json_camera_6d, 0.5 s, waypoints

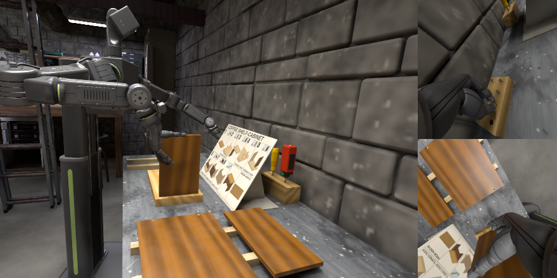R -104 32 748, 73 36 58, -40 92 -7, 81, tips 13 -10 103, 18 89 104, 3 90 105, -11 90 102, -24 88 86. L 87 79 1500, -1 99 17, -90 -8 44, 1, tips 13 -32 104, 20 -44 105, 6 -45 104, -8 -35 49, -18 -34 44. Base. Camera 406, 5 -98 -19
{"right": {"position": [-0.104, 0.032, 0.748], "rotation": [0.559, 0.184, -0.808, -0.397, 0.916, -0.066], "gripper": 0.081, "thumb": [0.013, -0.010, 0.103], "index": [0.018, 0.089, 0.104], "middle": [0.003, 0.090, 0.105], "ring": [-0.011, 0.090, 0.102], "little": [-0.024, 0.088, 0.086]}, "left": {"position": [0.087, 0.079, 1.500], "rotation": [-0.446, 0.144, -0.883, -0.895, -0.083, 0.438], "gripper": 0.001, "thumb": [0.013, -0.032, 0.104], "index": [0.020, -0.044, 0.105], "middle": [0.006, -0.045, 0.104], "ring": [-0.008, -0.035, 0.049], "little": [-0.018, -0.034, 0.044]}, "base": [0.000, 0.000, 0.000]}

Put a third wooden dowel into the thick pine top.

{"right": {"position": [-0.104, 0.032, 0.748], "rotation": [0.558, 0.183, -0.810, -0.395, 0.916, -0.066], "gripper": 0.081, "thumb": [0.013, -0.010, 0.103], "index": [0.018, 0.089, 0.104], "middle": [0.003, 0.090, 0.105], "ring": [-0.011, 0.090, 0.102], "little": [-0.024, 0.088, 0.086]}, "left": {"position": [0.059, 0.056, 1.455], "rotation": [-0.445, 0.143, -0.884, -0.896, -0.077, 0.438], "gripper": 0.001, "thumb": [0.013, -0.036, 0.102], "index": [0.019, -0.041, 0.104], "middle": [0.005, -0.043, 0.103], "ring": [-0.009, -0.035, 0.049], "little": [-0.018, -0.034, 0.044]}, "base": [0.000, 0.000, 0.000]}
